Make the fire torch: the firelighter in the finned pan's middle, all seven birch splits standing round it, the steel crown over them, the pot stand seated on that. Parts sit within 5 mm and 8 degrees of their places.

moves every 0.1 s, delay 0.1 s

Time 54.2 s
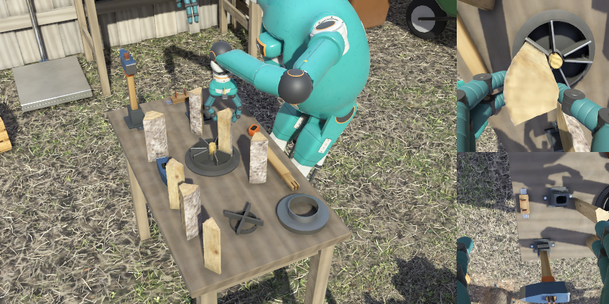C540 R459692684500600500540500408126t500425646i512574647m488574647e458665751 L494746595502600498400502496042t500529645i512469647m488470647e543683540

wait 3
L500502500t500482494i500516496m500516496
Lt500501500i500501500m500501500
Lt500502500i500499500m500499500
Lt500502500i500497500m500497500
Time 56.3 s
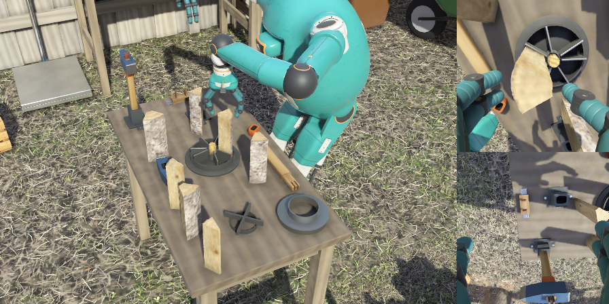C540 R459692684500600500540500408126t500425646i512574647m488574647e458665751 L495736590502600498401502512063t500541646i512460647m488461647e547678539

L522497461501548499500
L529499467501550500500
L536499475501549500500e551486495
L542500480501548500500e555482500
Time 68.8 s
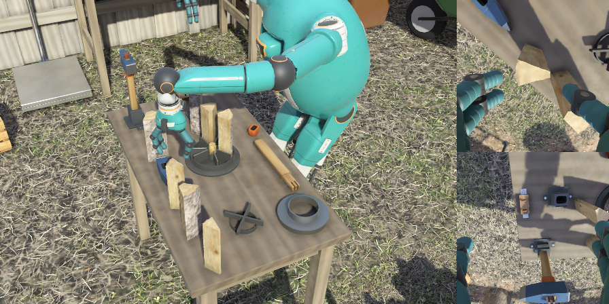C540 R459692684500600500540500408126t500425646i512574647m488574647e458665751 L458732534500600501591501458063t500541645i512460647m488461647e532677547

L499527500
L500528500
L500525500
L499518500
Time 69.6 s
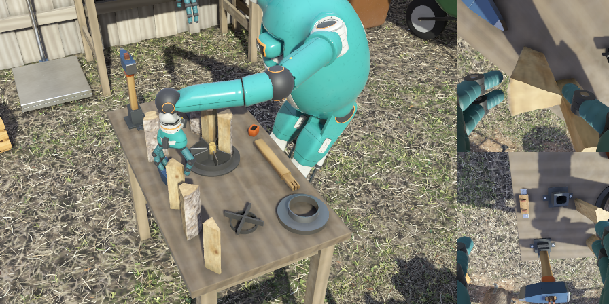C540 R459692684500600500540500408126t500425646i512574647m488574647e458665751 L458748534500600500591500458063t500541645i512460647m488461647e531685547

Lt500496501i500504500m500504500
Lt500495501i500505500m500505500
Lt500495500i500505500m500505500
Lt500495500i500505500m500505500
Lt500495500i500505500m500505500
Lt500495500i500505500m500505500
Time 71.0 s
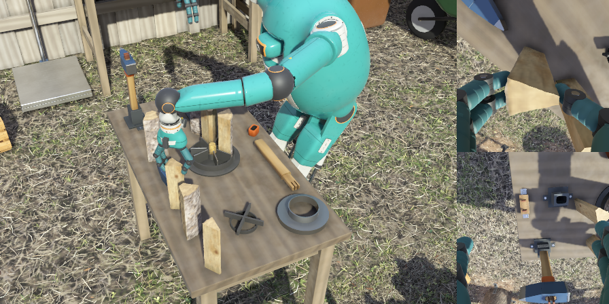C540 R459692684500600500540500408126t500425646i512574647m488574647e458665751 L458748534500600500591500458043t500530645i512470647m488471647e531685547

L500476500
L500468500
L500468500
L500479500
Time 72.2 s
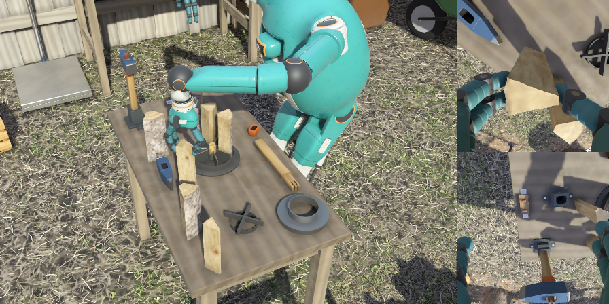C540 R459692684500600500540500408126t500425646i512574647m488574647e458665751 L469733539499600499586500449042t500530645i512470647m488471647e541676542

L556496528501516499500
L557495528501520499500
L558495529501524499500
L556497529502528499500
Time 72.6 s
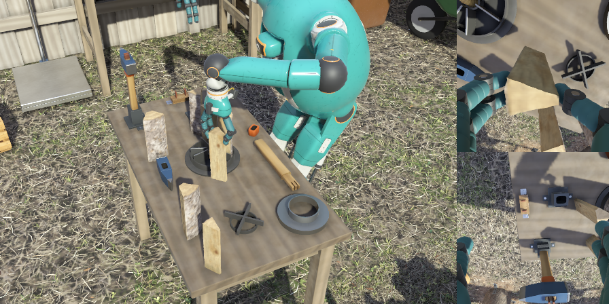C540 R459692684500600500540500408126t500425646i512574647m488574647e458665751 L493731551500600499570500428042t500530645i512470647m488471647e564671535

L553498530502532499500
L543499538501535499500
L530499547501537499500
L513500555501535499500e483499500
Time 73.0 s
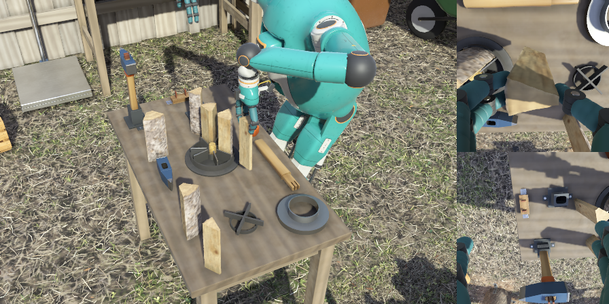C540 R459692684500600500540500408126t500425646i512574647m488574647e458665751 L514731566500600500528500404042t500530645i512470647m488471647e581667535

L498500560502530499500e458502501
L490500563502526499500e443504503
L489500563501524499500
L489499564501523500500
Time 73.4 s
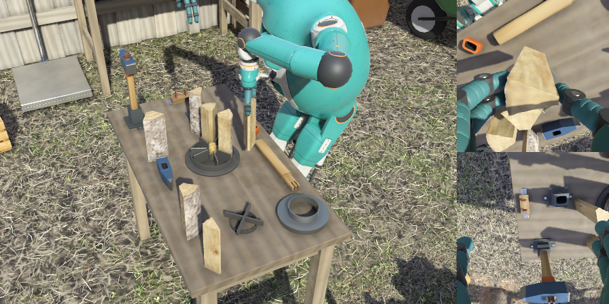C540 R459692684500600500540500408126t500425646i512574647m488574647e458665751 L514731592501600501484501401042t500530645i512470647m488471647e566668535

L488499563502522500500
L483500556501521500500
L477500545501521500500
L473500517501517500500
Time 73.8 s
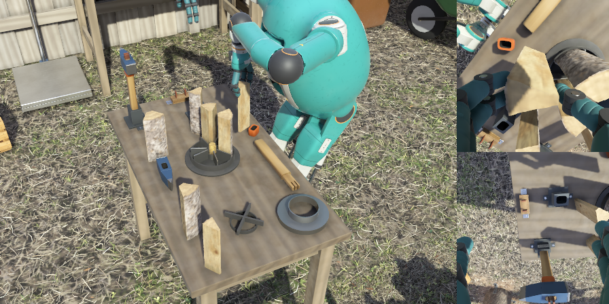C540 R459692684500600500540500408126t500425646i512574647m488574647e458665751 L508731617502600500453501412042t500530645i512470647m488471647e536671545

L472500486501510500500e502503498
L476500471501505500500e515501489
L481500473
L489500484500501501500
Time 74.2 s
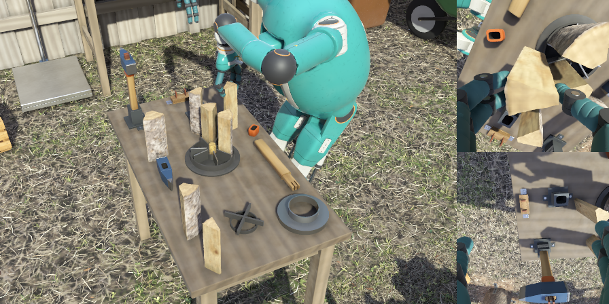C540 R459692684500600500540500408126t500425646i512574647m488574647e458665751 L497731613502600502441503419042t500530645i512470647m488471647e532672548

L496500494
hold
hold
L497503496500499501500
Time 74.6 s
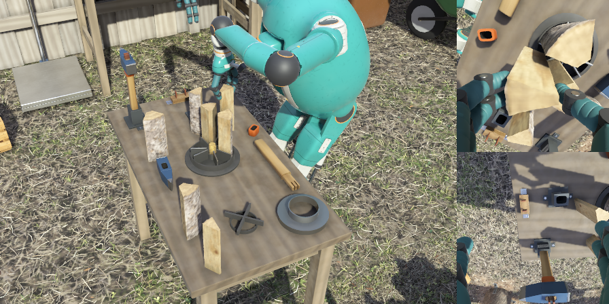C540 R459692684500600500540500408126t500425646i512574647m488574647e458665751 L495731610502600502440502420042t500530645i512470647m488471647e534673546

L494506492500498501500
L493510490
L493512490
L494512491
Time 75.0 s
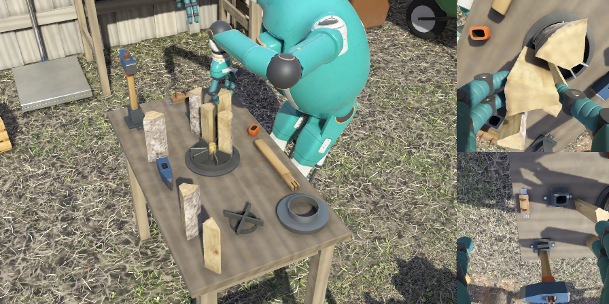C540 R459692684500600500540500408126t500425646i512574647m488574647e458665751 L492734607501600502442502419042t500530645i512470647m488471647e535674545

L494510492
L496508493t500465485m500529489
L497507495
L498508498
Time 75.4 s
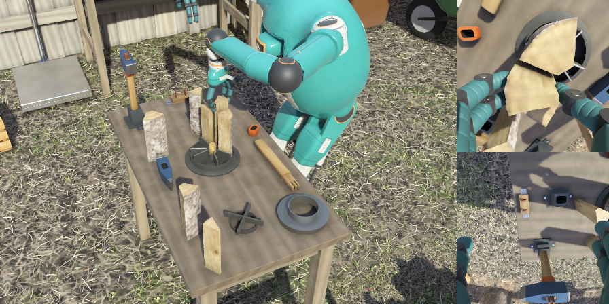C540 R459692684500600500540500408126t500425646i512574647m488574647e458665751 L490739603501600502442502419042t500530645i512470647m488471647e536677544

L499510500
L500512500
L500513500
L500512500
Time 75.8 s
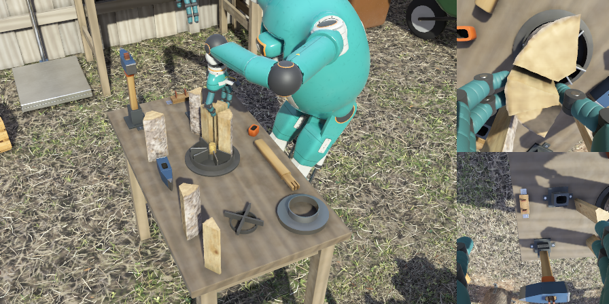C540 R459692684500600500540500408126t500425646i512574647m488574647e458665751 L489743603501600502442502419042t500530645i512470647m488471647e536680544

L500509500
L500504500
L500501500
hold
hold
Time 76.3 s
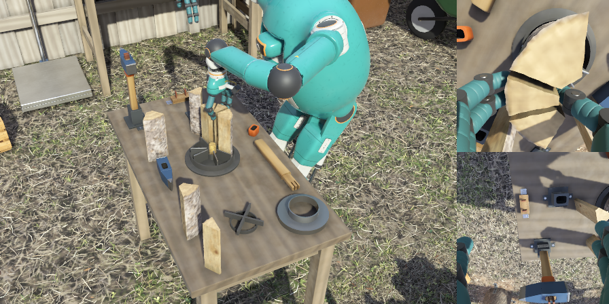C540 R459692684500600500540500408126t500425646i512574647m488574647e458665751 L489746603501600502442502419042t500530645i512470647m488471647e536682544

Lt500481495i500515496m500516496
Lt500501500i500501500m500501500
Lt500502500i500499500m500499500
Lt500503500i500497500m500497500
Lt500503500i500496500m500496500
Lt500507500i500492500m500492500
Lt500507500m500492500
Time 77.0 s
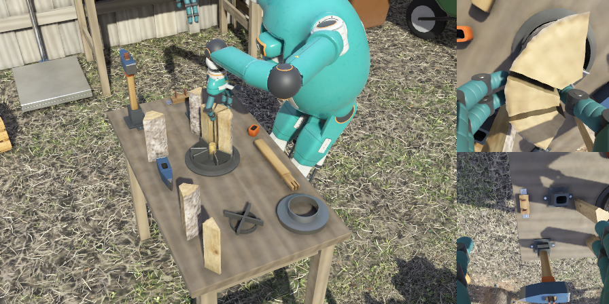C540 R459692684500600500540500408126t500425646i512574647m488574647e458665751 L489747603501600502442502419049t500533645i512467647m488468647e536682544

Lm500494500
hold
Lm500499500
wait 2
L500493500
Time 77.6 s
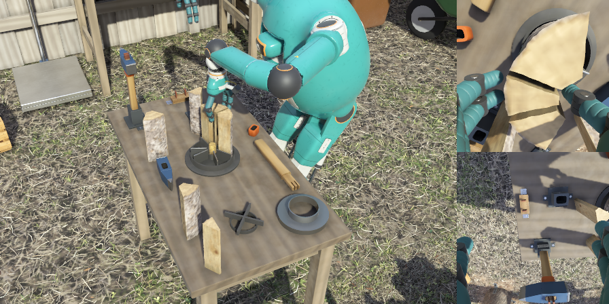C540 R459692684500600500540500408126t500425646i512574647m488574647e458665751 L489747603501600502442502419063t500540645i512461647m488460647e536682544

L499482500500501500500
L494468499500507500500
L485456498500518500500
L474457498500530500500e487480511
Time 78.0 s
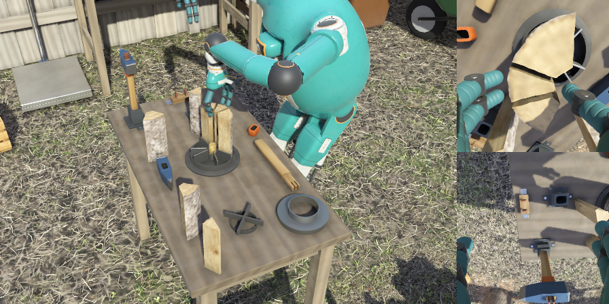C540 R459692684500600500540500408126t500425646i512574647m488574647e458665751 L488739603501600502438502421063t500540645i512461647m488460647e536678544

L465472497500541500500
L460487496500548501500
L459496496500550501500
L459500496499550501500
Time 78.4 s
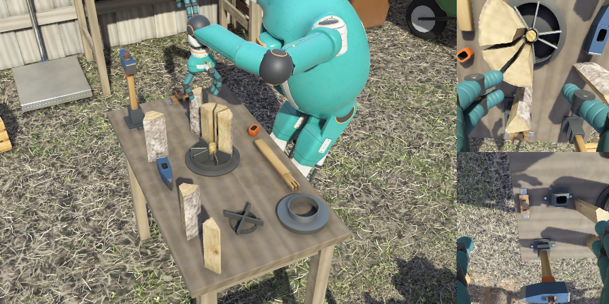C540 R459692684500600500540500408126t500425646i512574647m488574647e458665751 L475726602501600502406502466063t500540645i512461647m488460647e529674550

L459501496499549501500
L458503496500547501500
L458506496500545501500
L458508496499541501500
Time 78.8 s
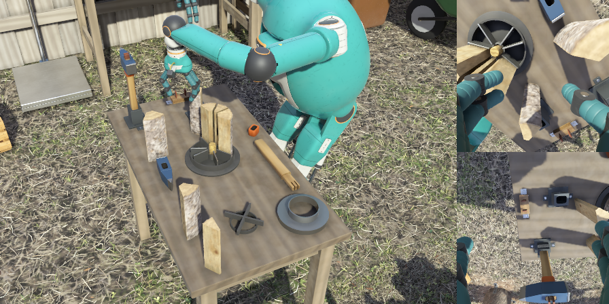C540 R459692684500600500540500408126t500425646i512574647m488574647e458665751 L457726600501600501407501537063t500540645i512461647m488460647e518677559

L458510496499536501500
L462511497500530501500
L468511497500523501500
L478507497500515501500
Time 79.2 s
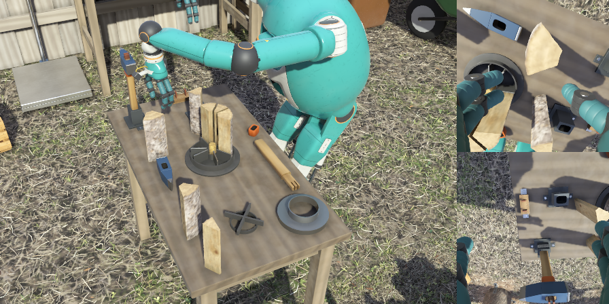C540 R459692684500600500540500408126t500425646i512574647m488574647e458665751 L439730599502600501439501579063t500540645i512461647m488460647e508679572

L491503499
hold
L500501500499500501500
hold
